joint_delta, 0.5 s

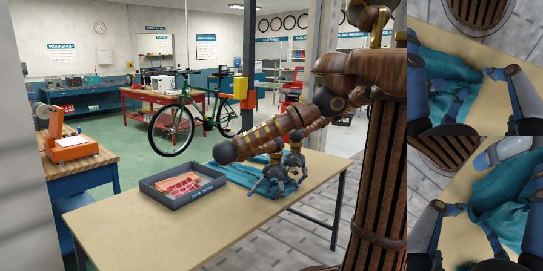R joints 49 65 -122 129 50 -84 90, 407 -109 36, 0 -1 -100, 100 0 0, 56, tips 0 -38 179, 145 0 158, 0 38 179, -146 0 158. L joints 49 65 -123 130 50 -84 66, 395 110 35, 0 0 -100, -91 42 0, 57, tips 0 38 179, 146 0 158, 0 -38 179, -146 0 157. Torso joints 423. Base. Camera -369 1278 789, 72 -63 -29, -66 -75 -3

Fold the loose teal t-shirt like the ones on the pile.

R498498488490491514501501t500499500i500500500m500500500r499500499 L501494490490489509496501t500500500i500500500m500499500r501500501 B500500500
